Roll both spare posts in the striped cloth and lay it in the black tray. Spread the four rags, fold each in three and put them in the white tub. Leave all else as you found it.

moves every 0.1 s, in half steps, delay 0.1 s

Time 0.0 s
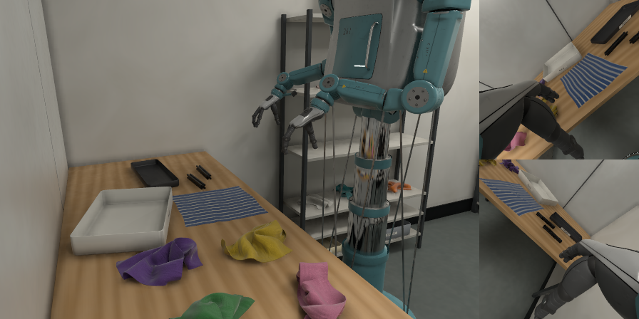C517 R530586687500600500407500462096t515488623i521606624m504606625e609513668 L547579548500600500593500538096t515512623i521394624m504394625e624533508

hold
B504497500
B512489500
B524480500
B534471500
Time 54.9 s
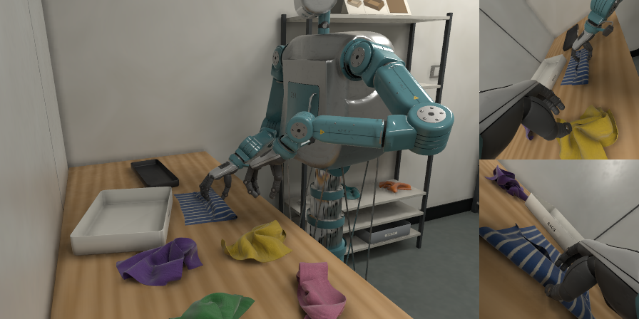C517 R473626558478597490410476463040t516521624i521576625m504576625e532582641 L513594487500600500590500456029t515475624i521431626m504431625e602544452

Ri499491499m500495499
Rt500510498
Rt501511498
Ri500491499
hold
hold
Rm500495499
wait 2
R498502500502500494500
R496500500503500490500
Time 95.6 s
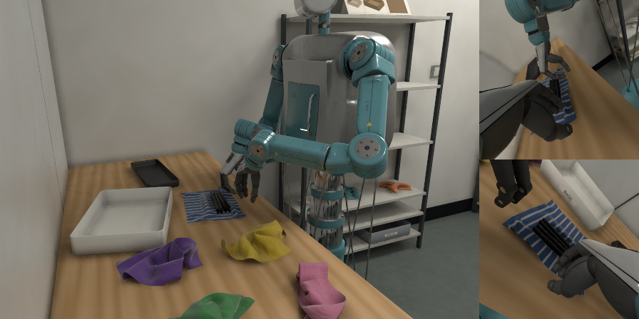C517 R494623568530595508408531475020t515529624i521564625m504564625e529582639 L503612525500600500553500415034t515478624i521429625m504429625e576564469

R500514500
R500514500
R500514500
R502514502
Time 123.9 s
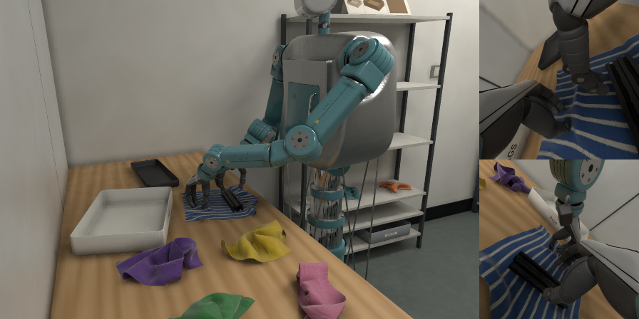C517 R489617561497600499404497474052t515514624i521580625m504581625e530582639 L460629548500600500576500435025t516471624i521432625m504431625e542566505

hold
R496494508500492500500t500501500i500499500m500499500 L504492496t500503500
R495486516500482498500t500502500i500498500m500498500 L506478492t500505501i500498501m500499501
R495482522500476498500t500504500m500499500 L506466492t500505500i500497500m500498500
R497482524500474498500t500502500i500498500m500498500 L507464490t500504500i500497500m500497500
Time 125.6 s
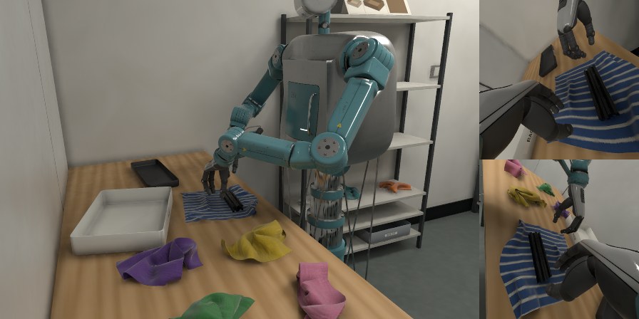C517 R487610582500600499450499413035t515523624i521571625m504574625e512559676 L478612533500600500566500425035t515478624i521428625m504428625e556567483

R505502528502464498500t500499500 L547496488500512498500
R503500524500464498500 L546498492500512498500
R505502522500466498500 L544500496500514500500
R507502520500466500500 L542500500502516500500
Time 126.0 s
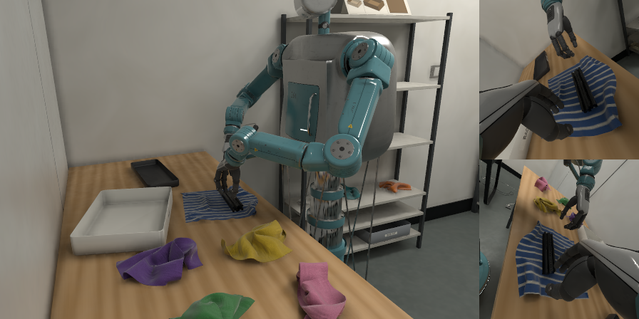C517 R489611588500600500471500404035t515522624i521572625m504573625e508549682 L487611530500600500560500420035t515478624i521428625m504428625e564566477

R505502516500468500500 L542502502500516498500
R505502514500470500500 L542504504500516498500
R505504512500470500500 L540504506500516500500
R507504512500472500500 L538504506500514500500
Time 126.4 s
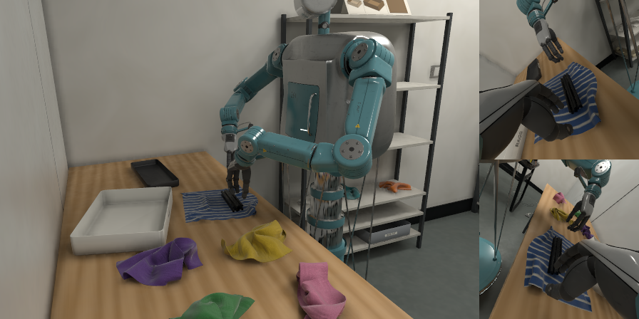C517 R490611592500600500497500400036t515522624i521572625m504572625e505544683 L497611531500600500550500413035t515478624i521428625m504428625e569566474

R505504510500476500500 L536504508500512500500
R504502508500478500500 L530504508500510500500
R504502504 L518504505
L508502502500502498500
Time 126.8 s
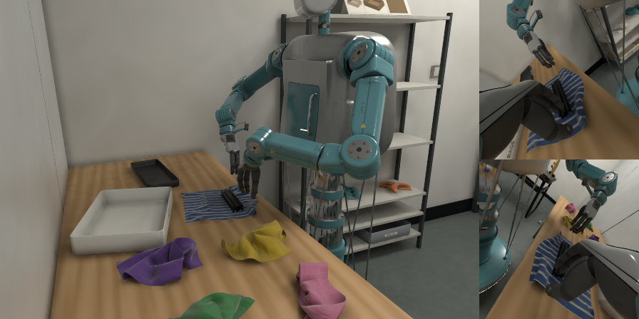C517 R491612594500600499516499401036t515522624i521572625m504572625e503542683 L504612532499600500542500409035t515478624i521428625m504428625e573566472

hold
hold
hold
R507500488500496500500
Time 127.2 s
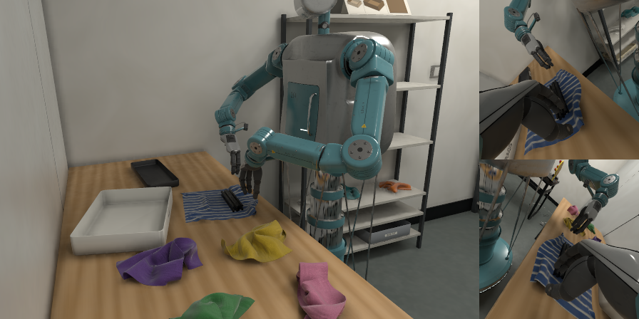C517 R491612594500600500517500402036t515522624i521572625m504572625e503542683 L505612532500600500541500409035t515478624i521428625m504428625e573566472

R517502475500492500500t500499500i500501500
R524504467500490500500
R528506464500490500500m500501500
R530510464500488500500
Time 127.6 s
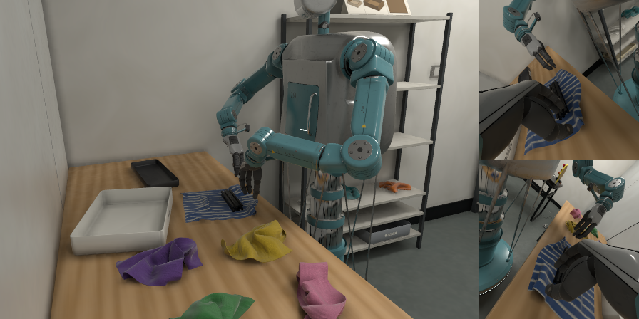C517 R495612589500600499523499403037t515521624i521573625m504572625e502546680 L505612532500600500541500409035t515478624i521428625m504428625e573566472

R528514462500488500500
R528516462500488500500
R528518464500488500500
R526520467500490500500
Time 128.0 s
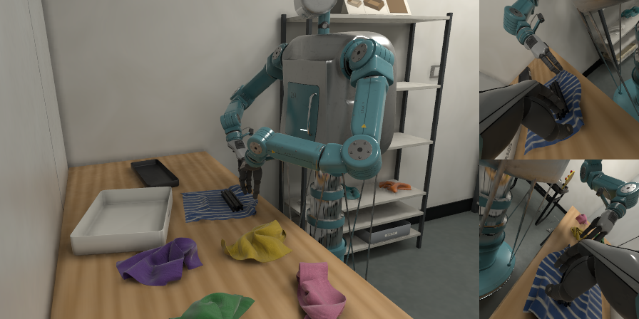C517 R501615581500600500531500405037t515521624i521573625m504573625e501552673 L505612532500600500541500409035t515478624i521428625m504428625e573566472

R526524469500494500500
R523528473
R521530475
R517530479
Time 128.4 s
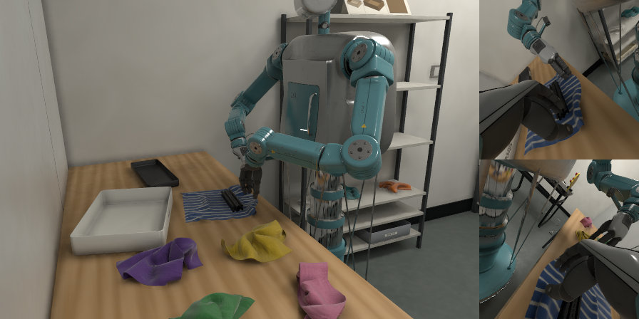C517 R506621575500600500535500406037t515521624i521573625m504573625e502558667 L505612532500600500541500409035t515478624i521428625m504428625e573566472

R515528483
R510522491
R504516498
R500512500
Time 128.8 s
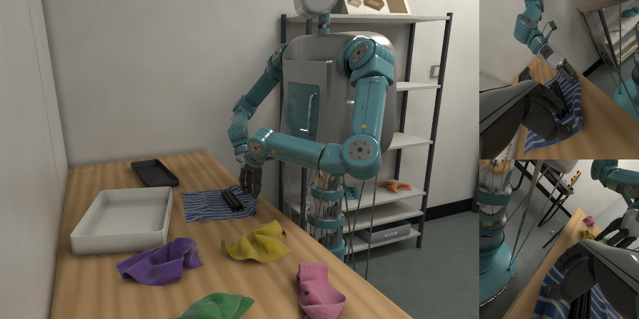C517 R508626572500600500535500406037t515521624i521573625m504573625e503562663 L505612532500600500541500409035t515478624i521428625m504428625e573566472

R500512500
R500514500
R500512500
R500508500
